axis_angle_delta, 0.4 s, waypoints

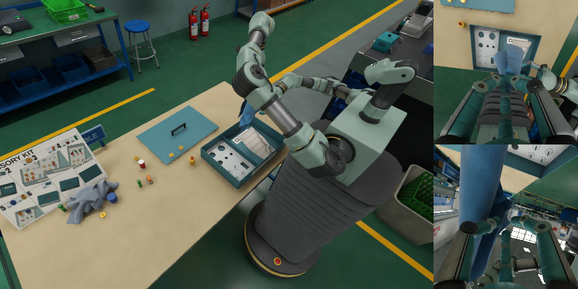R 453 -6 314, 4 94 -34, -97 12 20, 21, tips 0 -17 146, 17 10 146, -17 10 146. L 510 40 480, 0 0 -100, 60 -80 0, 0, tips 0 9 148, 4 -3 148, -6 -4 149. Base. Camera 18 794 1062, 42 -48 -77, -70 -71 5

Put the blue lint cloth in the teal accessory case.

right position: 0.2 0.2 -0.2; gripper: 0.6; thumb: 0.0 0.8 0.0; index: -0.6 -0.4 0.0; middle: 0.6 -0.4 0.0
left position: 0.0 0.0 0.0; gripper: 0.7; thumb: 0.0 -1.5 -0.8; index: -1.7 1.0 -1.2; middle: 1.8 1.1 -1.2
